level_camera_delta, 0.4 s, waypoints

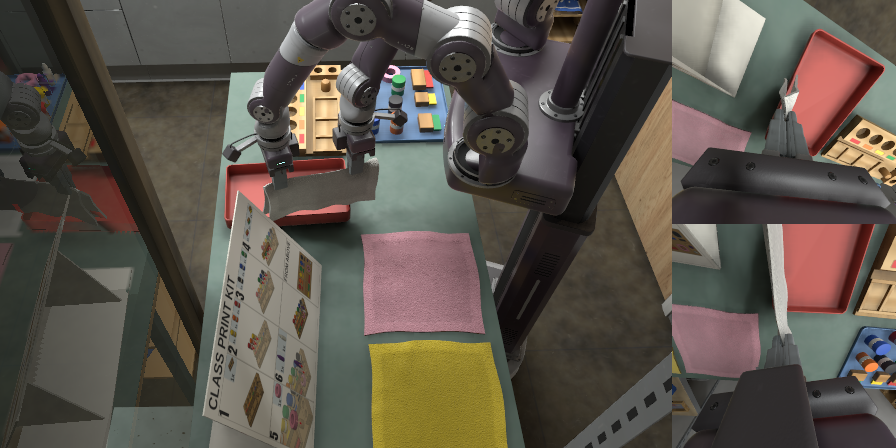R 40 952 839, 0 100 0, -31 0 95, 4. L -120 951 796, 1 100 0, -31 1 95, 5. Base. Camera 1120, 0 81 58, 100 0 0

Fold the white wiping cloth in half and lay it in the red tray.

R501500501500500500496 L500500500500500500495 B500502498
